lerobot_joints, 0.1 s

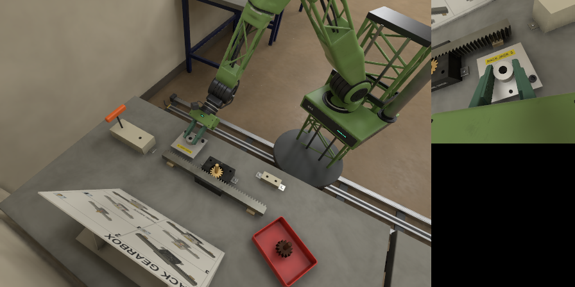R joints 17 37 124 135 41 16, 869 -130 31, 79 24 -57, 30 -96 0, 35. Torso joints 537. Base. Camera 1104 368 763, -35 -48 -81, -84 55 4
{"j1.pos": 17.0, "j2.pos": 37.3, "j3.pos": 123.9, "j4.pos": 134.8, "j5.pos": 40.9, "j6.pos": 16.2, "grip.pos": 34, "t1.pos": 537.3, "forward.pos": 0.0, "left.pos": 0.0, "turn_left.pos": 0.0}

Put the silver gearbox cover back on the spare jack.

{"j1.pos": 17.1, "j2.pos": 35.0, "j3.pos": 123.3, "j4.pos": 132.5, "j5.pos": 39.2, "j6.pos": 19.2, "grip.pos": 24, "t1.pos": 537.6, "forward.pos": 0.0, "left.pos": -0.1, "turn_left.pos": 0.0}
